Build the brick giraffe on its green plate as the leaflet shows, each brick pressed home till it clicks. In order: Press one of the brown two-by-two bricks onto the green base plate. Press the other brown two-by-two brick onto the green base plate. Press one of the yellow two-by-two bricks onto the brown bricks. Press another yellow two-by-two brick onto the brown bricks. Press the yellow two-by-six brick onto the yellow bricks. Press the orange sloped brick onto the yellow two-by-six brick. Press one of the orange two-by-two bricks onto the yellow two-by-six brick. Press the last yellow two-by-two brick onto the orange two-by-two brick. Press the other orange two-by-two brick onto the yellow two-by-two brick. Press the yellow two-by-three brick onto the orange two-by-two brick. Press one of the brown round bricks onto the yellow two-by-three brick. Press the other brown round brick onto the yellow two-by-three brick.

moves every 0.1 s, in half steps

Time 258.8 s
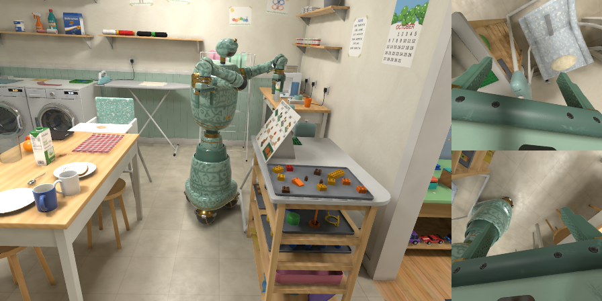C522 R475593641500600500440500420110e524565685 L595589751500600500561500579110e606545822

hold
B500499496
L499500502 B501496486
R498500499 B502491472
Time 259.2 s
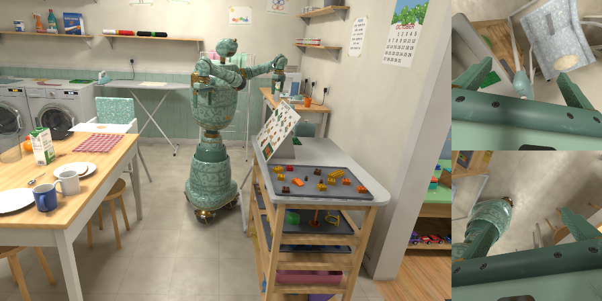C522 R473593641500600500438500421110e522565684 L594589749500600500562500578110e606545820

L497498497 B503486458
B504482446
B504479436
B504477428
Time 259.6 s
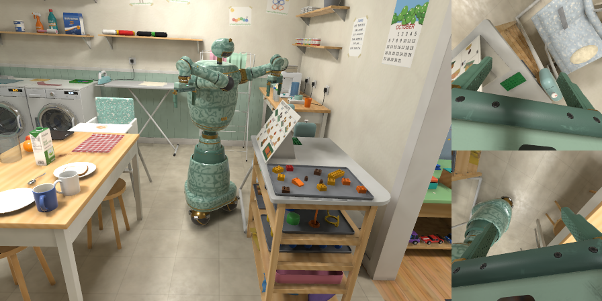C522 R448593636500600500427500431110e504565673 L584589726500600500573500569110e606544795

B505476424
B505475422
B505476424
B504477428
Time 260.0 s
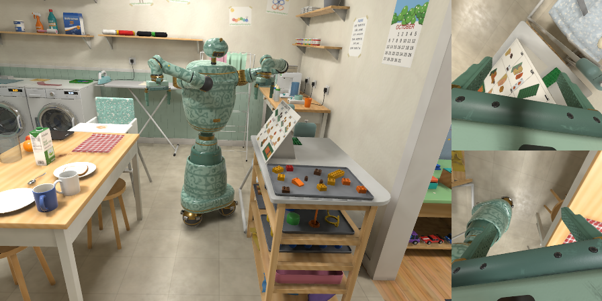C522 R406593639500600500413501451110e473565661 L560589692500600500587500549110e600544758

B504480436
B504483447
B503487459
B502491473
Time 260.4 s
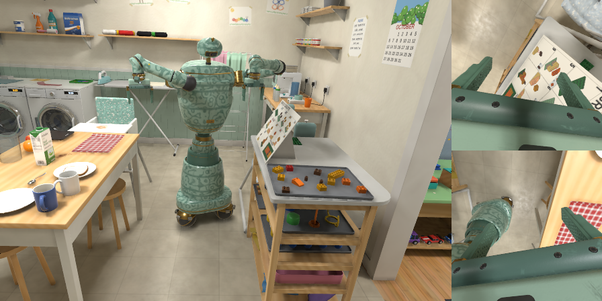C522 R383593645501600500407501464110e450565657 L543589676500600500593500536110e590544733

B501495487
hold
B502500499
B504500497
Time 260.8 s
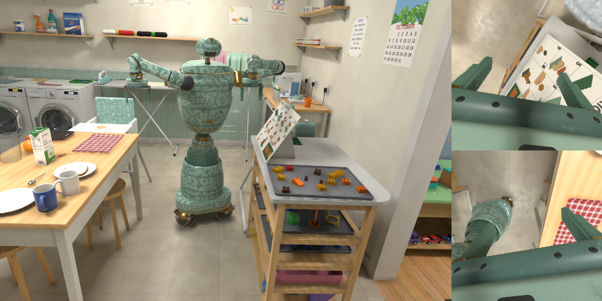C522 R381593646500600500406500465110e446565657 L541589674500600500594500534110e589544729

B506499496
B507499495
B509499493
B511498491
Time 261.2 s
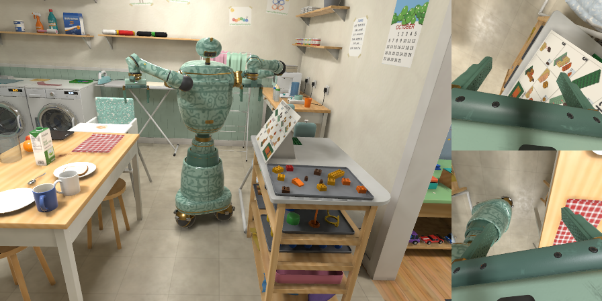C522 R379593644500600500406500467110e445565654 L540589670500600500594500533110e589544724

L500500500 B513498490
B514497489
B515497488
B517497487
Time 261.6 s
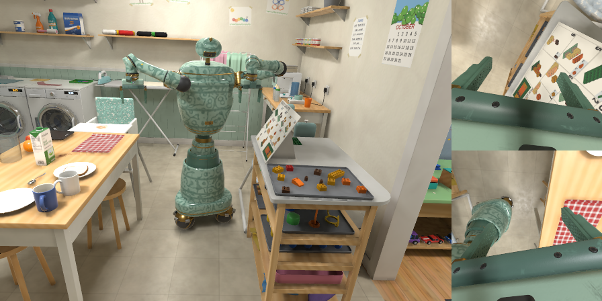C522 R376593641500600500405500470110e442565649 L538589662500600500595500530110e588545714

B519497486
B520496485
B521496484
B522496482
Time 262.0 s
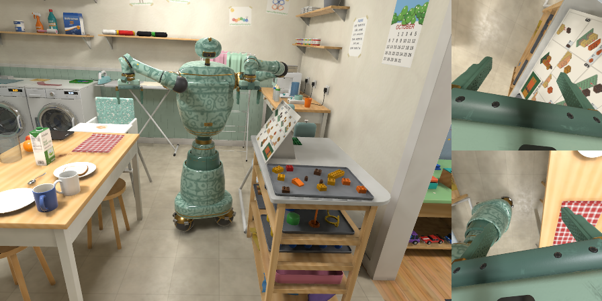C522 R372593636500600500403500475110e439565642 L534589649500600500597500525110e587545701

B523495481
B524495481
B525495481
B526495480
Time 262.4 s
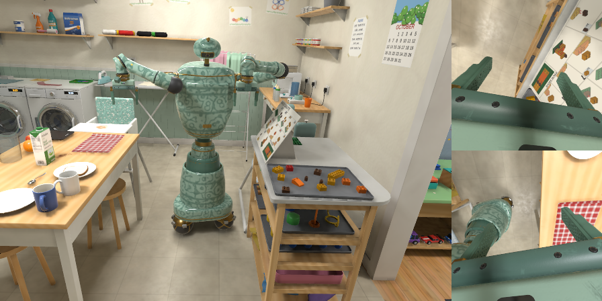C522 R367593632500600500402500479110e433565634 L530589637500600500598500520110e585544684

B526495479
B527495478
B528494478
B528494478
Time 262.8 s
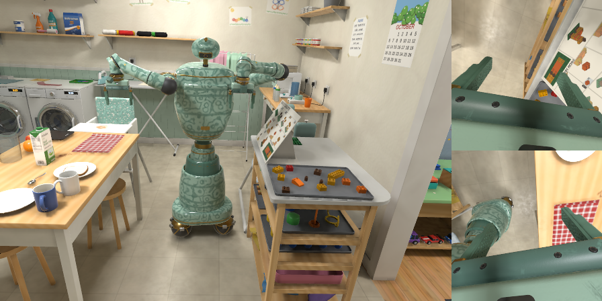C522 R360593626500600500401500486110e427565625 L522589620500600500599500514110e581544665

B528494478
B528495478
B528495478
B528494478
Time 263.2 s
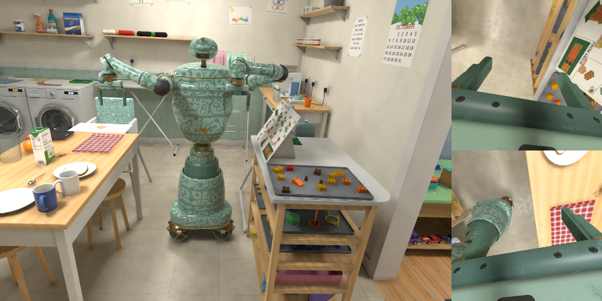C522 R353593622500600500400500493110e420565616 L515589605500600500600500507110e576544646

B529494478
B528494478
B527495478
B527495478
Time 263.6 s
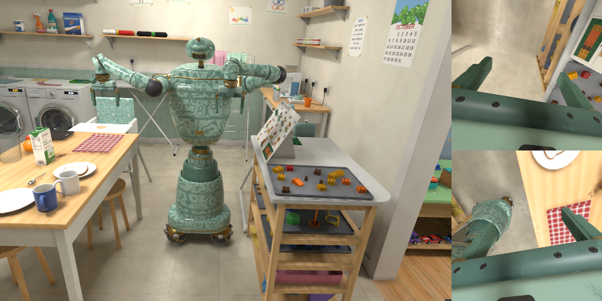C522 R345593617500600500400500499110e412565607 L506589590500600500600500501110e570545628

B527495479
B526495480
B525495481
B524495481
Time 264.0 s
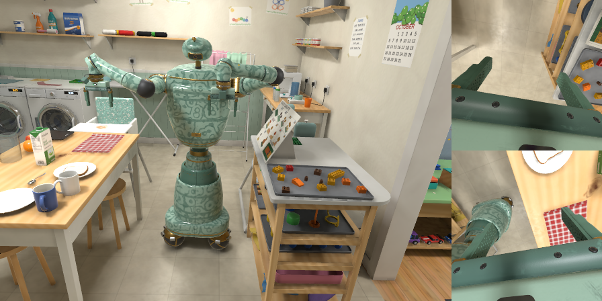C522 R338593614500600500400500505110e404565599 L497589577500600500600500495110e563544611

B523495482
B522496482
B521496483
B520496485
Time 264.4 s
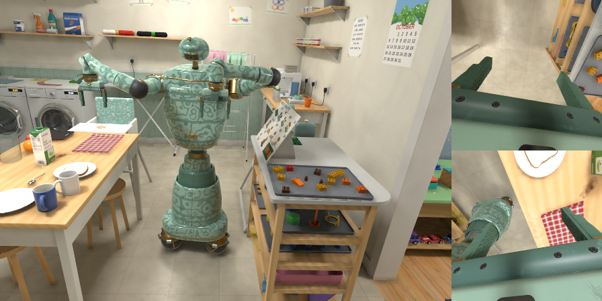C522 R332593611500600500400500510110e397565593 L489589567500600500599500490110e556544597

B518496486
B517497487
B516497488
B514498489
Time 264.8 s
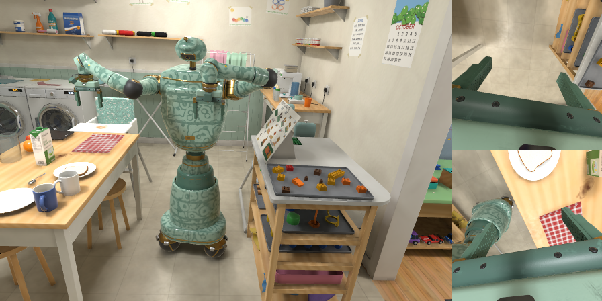C522 R328593609500600500401500513110e391565589 L483589560500600500599500487110e551544586

B512498490
B511498491
B509498493
B507499494
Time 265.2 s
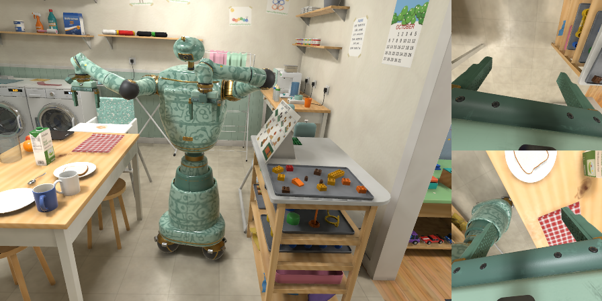C522 R325593608500600500401500516110e388565586 L479589555500600500599500484110e547544579

B505499496
B504499497
hold
hold
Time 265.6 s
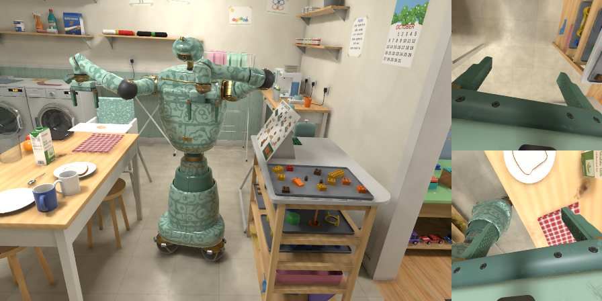C522 R324593608500600500401500517110e386565585 L477589553500600500599500483110e546544577

hold
hold
L515508495500500500460
L533518487500500500460
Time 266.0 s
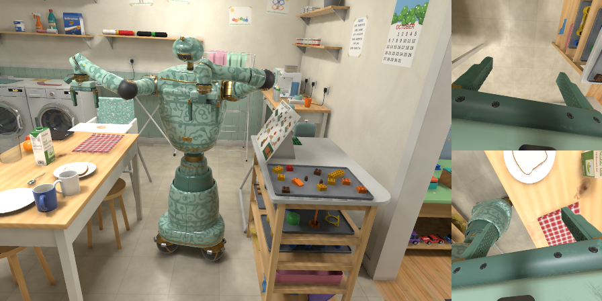C522 R324593608500600500401500517110e386565585 L479591552500600500599500483092e546545577

L558530477500500500460
L575538470500500500469
L587546466
L590548465
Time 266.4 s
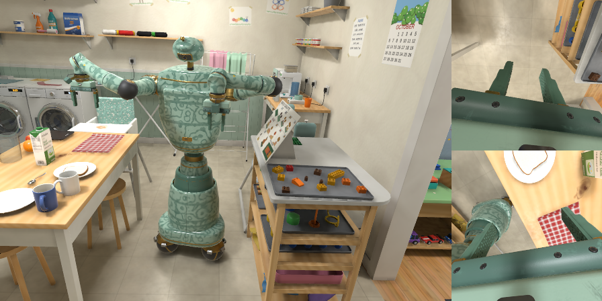C522 R324593608500600500401500517110e386565585 L495599546500600500599501483046e556552580

L590550465
L590550465
L592550466
L592550466
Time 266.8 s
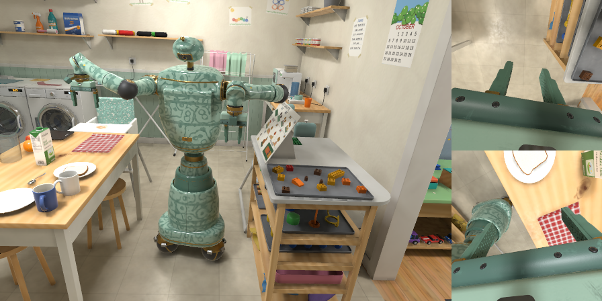C522 R324593608500600500401500517110e386565585 L513609538499600500599501483046e566561586

L592548466499500497500
L590548465
L590548465
L590548465500500500500
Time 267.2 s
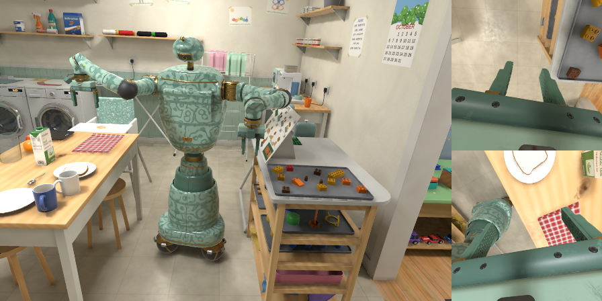C522 R324593608500600500401500517110e386565585 L532620530500600500599500483046e571568591

L592546464
L591546463
L591546463
L588546465
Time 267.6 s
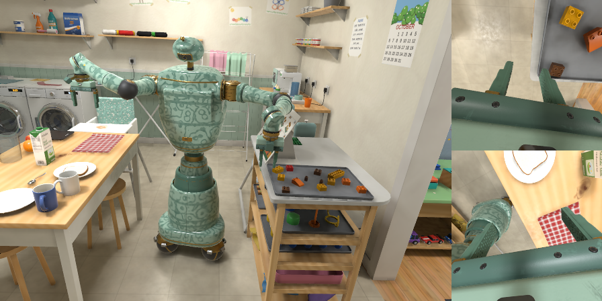C522 R324593608500600500401500517110e386565585 L551630522499600501598501483046e572573592

L584546465
L578542467
L566536471
L553530477
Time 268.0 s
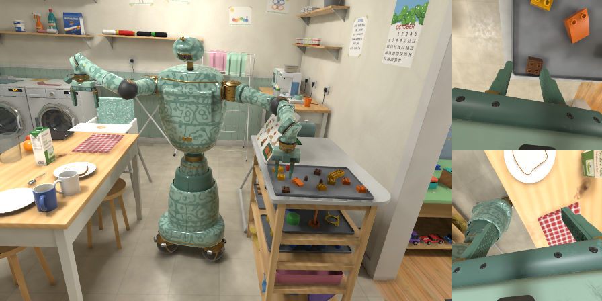C522 R324593608500600500401500517110e386565585 L566638516499600501598501483046e569577589

L537524482
L524518488
L509508493
L501502496
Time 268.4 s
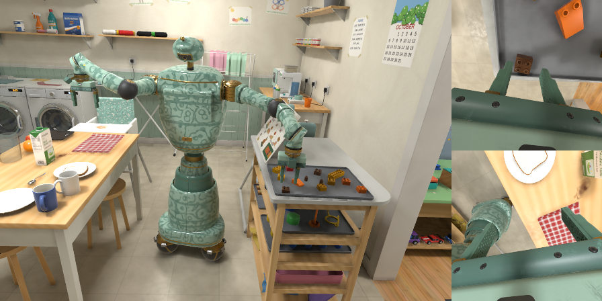C522 R324593608500600500401500517110e386565585 L571642514500600500598500483046e566579586

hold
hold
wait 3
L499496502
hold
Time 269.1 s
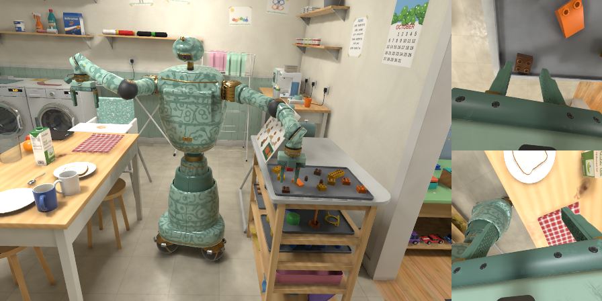C522 R324593608500600500401500517110e386565585 L571642513500600500598500483046e566579586

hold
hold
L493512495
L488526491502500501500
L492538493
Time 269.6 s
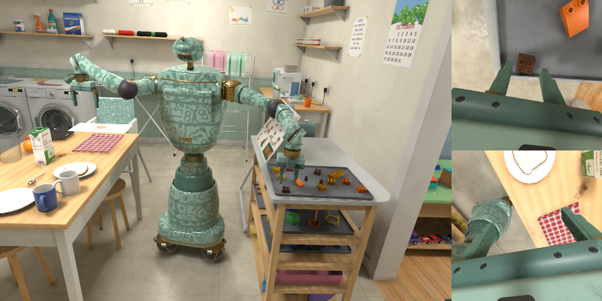C522 R324593608500600500401500517110e386565585 L570643513500600500598500483046e564580584

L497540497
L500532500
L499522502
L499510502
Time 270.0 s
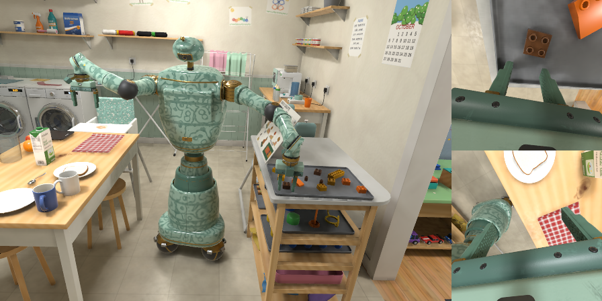C522 R324593608500600500401500517110e386565585 L569651512500600501599500483046e561584583

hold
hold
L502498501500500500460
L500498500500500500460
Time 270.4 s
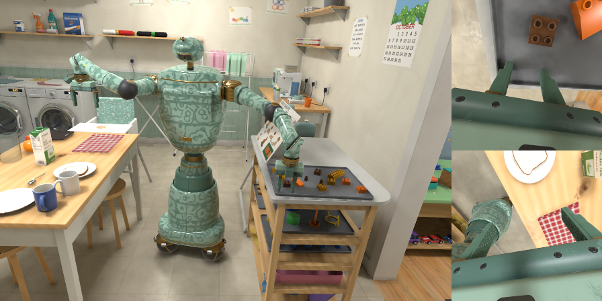C522 R324593608500600500401500517110e386565585 L569651512500600500599500483040e561584583

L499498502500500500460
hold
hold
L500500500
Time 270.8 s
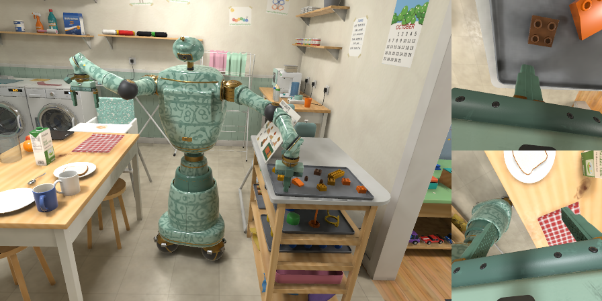C522 R324593608500600500401500517110e386565585 L569651512500600500598500483000e562584583

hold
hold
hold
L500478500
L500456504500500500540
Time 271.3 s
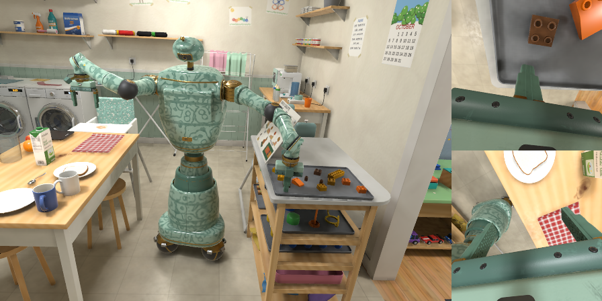C522 R324593608500600500401500517110e386565585 L569650512500600501598500483000e562583583

L505440521500498500540
L509438544500496500540
L515458561500494500515
L517482564500492500500
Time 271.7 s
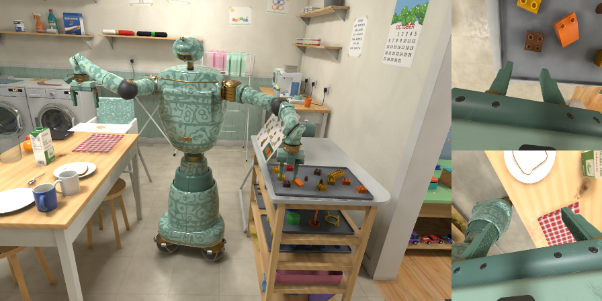C522 R324593608500600500401500517110e386565585 L571639519500600500599500485046e572578592

L511504549500492500500
L505512532500492500500
L503510516
hold
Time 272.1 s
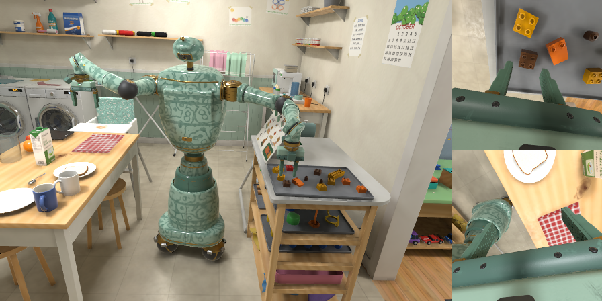C522 R324593608500600500401500517110e386565585 L573641527501600500600499490046e577577599

hold
hold
L499516502
L501532503
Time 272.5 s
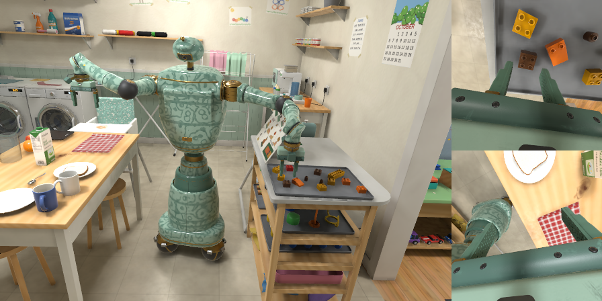C522 R324593608500600500401500517110e386565585 L573642527500600500600500490046e577578599

L501542503
L502542501
L500534500e495504492
L501522503
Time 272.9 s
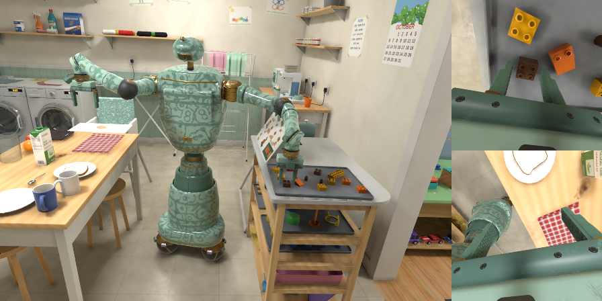C522 R324593608500600500401500517110e386565585 L573651527500600500600500490046e576580598

L499508502
hold
hold
L500498500500500500460
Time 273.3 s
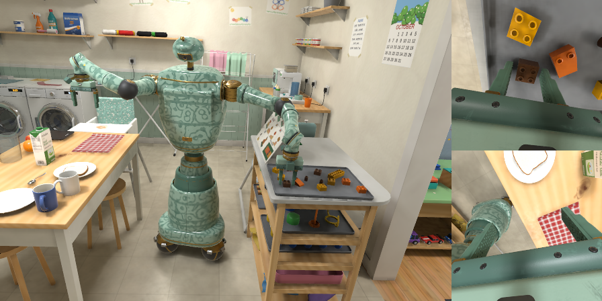C522 R324593608500600500401500517110e386565585 L573652527500600500600500490046e576580598

L500498500500500500460
L500500500500500500466
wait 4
L499498502
R499492502e501492503 L499492502e499500502
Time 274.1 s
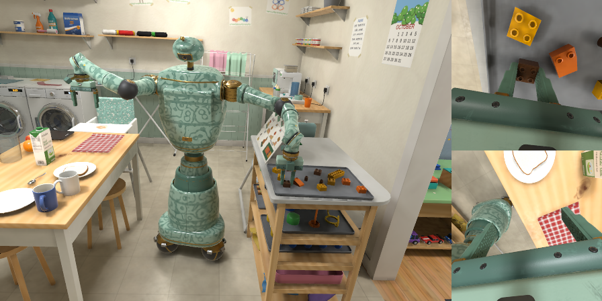C522 R324593608500600500401500517110e386565585 L573652527500600500600500490030e576580598

R501480503e502480505 L500478500e497494503
R501466503e503468510 L500466500499500502500e494482504
R501456503e502460511 L501454503e494472504
R499446502e501450513 L501446503e493466506
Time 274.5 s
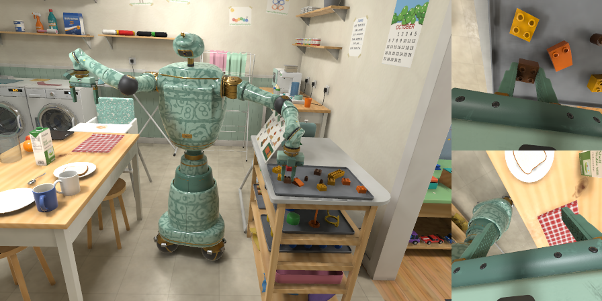C522 R324587608500600500401500517110e387559587 L573645527499600500599501490030e576577599

R499444502e501448513 L499444502e494464504
R499450502e502452511 L500450500e493466502
R499460502498500499500e502460511 L500458500e493468502
R500460500e503462510 L500460500e493468502
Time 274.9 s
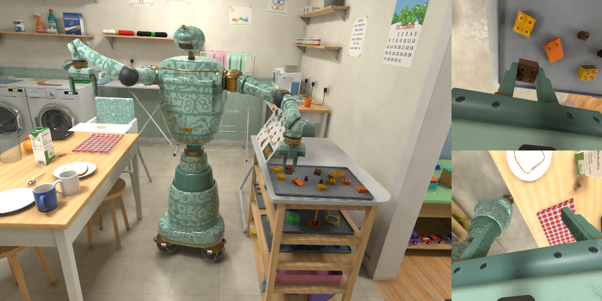C522 R324577609500600500401500517110e387549589 L573636527499600500599501490030e574570599

R500464500e503466510 L499464502e493468502
R499462502e503464510 L499462502e493468502
R499462502e503464510 L500462500e491468501
R500456500e503458510 L500456500e491466501
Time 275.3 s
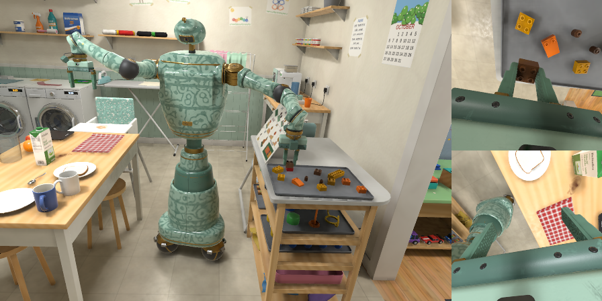C522 R324568608501600499401501517110e388541591 L573627527499600500599501490030e573563600

R500456500e503458510 L501456503e491464501
R500456500e503458510 L501456503e491462501
R499456502e503458510 L499456502e490462498
R500454500e504456508 L500454500e490462498
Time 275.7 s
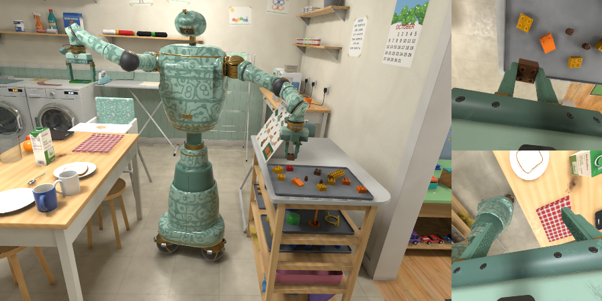C522 R324560608501600499401501517110e388532593 L573619527499600500599501490030e571555600

R500456500e504458508 L500456500e490464498
R500464500e502466507 L500464500501500498500e488468498
R500476500502500501500e502478505 L499478502e488478498
Le494494500
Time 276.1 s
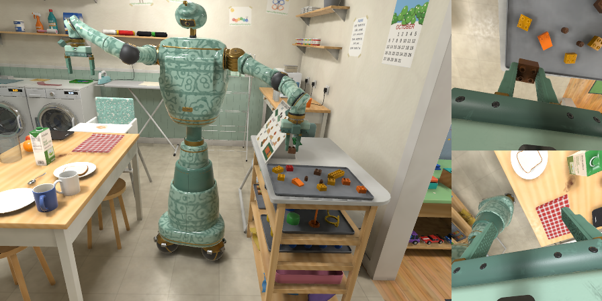C522 R324552608500600500401500517110e389525595 L573610527500600500599500490030e568549599

R500498500500500500500
hold
hold
hold
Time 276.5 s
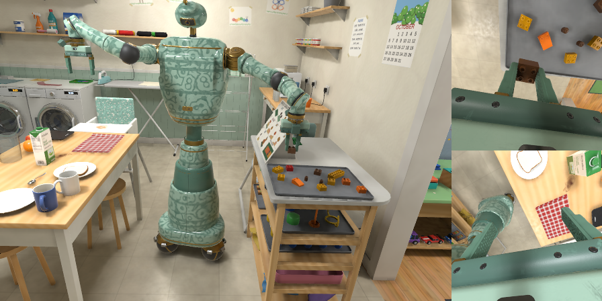C522 R324552608500600500401500516110e389525595 L573610527500600500600500490030e568549600

L515498512500506500500
L531498525500514500500
L553498541499518502500
L569500556501520503500
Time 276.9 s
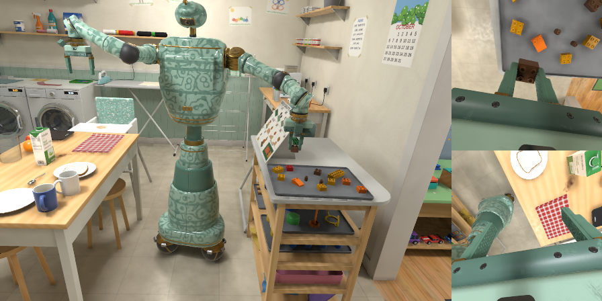C522 R324552608500600500401500517110e389525595 L579611531500600500598500482030e572548604

L579500564501520503500
L582500565500518500500
L582500565500518500500
L582498567500518500500
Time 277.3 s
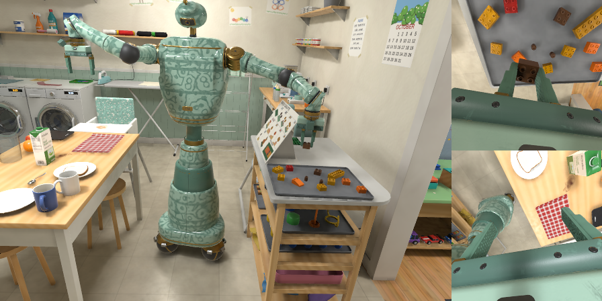C522 R324552608500600500401500517110e389524595 L594611543500600500596500470030e581545615

L580500566500520500500
L575500562500518500500
L566500552500518500500
L554498544500518500500
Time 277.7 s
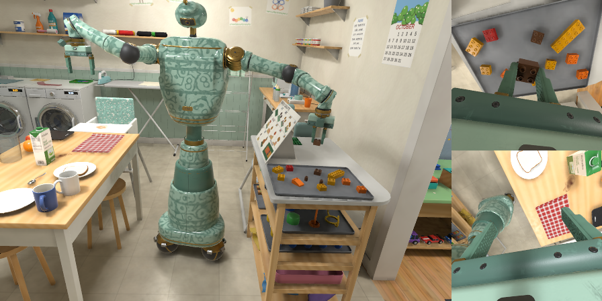C522 R324552608500600500401500517110e389524595 L612612557499600500590501456030e586541623

L541498534500520500500
L529500526500518500500
L513500516
L504498506501504498500
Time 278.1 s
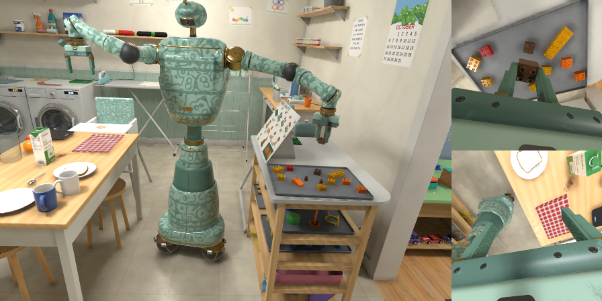C522 R324552608500600500401500517110e389524595 L618612562499600500584501446030e587540626

hold
hold
hold
B500501507
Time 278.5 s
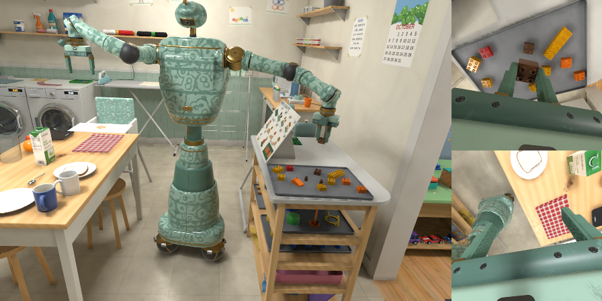C522 R324552608500600500401500517110e389524595 L618612562500600500584500446030e587540626

B500504519
L502500501499500502500 B500506534
B499508547
B498511558
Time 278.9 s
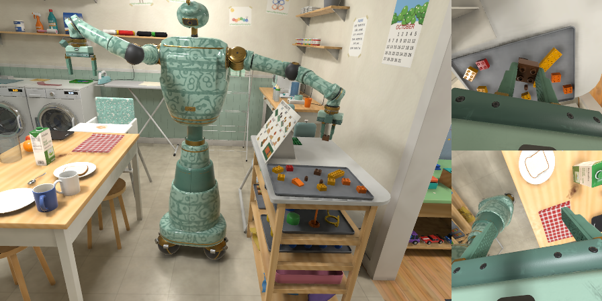C522 R332552596501600500400500508110e398524589 L629612577500600500588501453030e593540637

B498513567
B498513574
B498514578
B498514578
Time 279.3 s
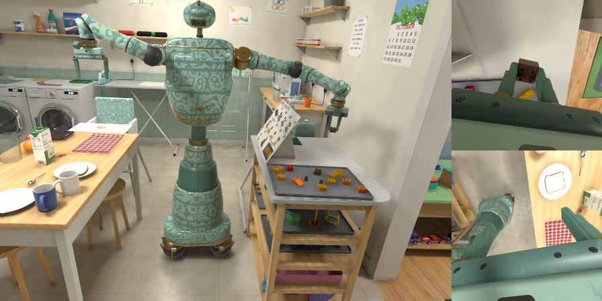C522 R356552573500600500401500487110e421524579 L651612614499600500596501472030e603540666

B498514576
B499513572
R497500501 B499512564
B499510554
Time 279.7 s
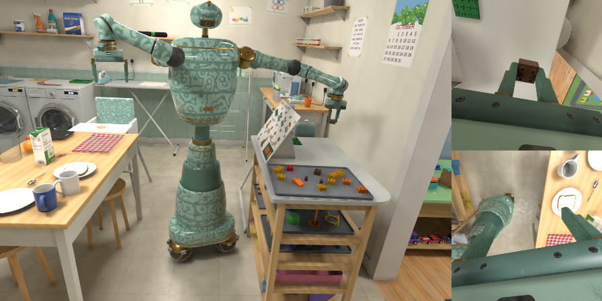C522 R384552554500600500406500467110e447525574 L664612655499600500600501493030e606540696

B499508542
B499505529
B500503514
hold
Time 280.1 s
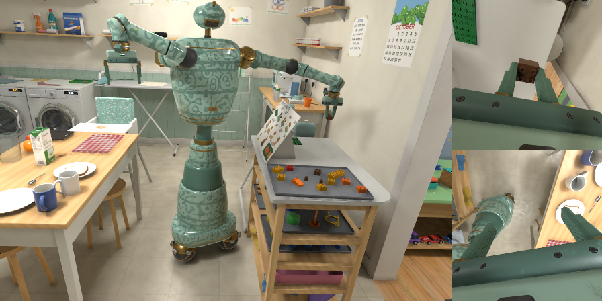C522 R397552548500600500409500459110e458525573 L667612674499600500600501501030e606540709

hold
hold
hold
L485512501
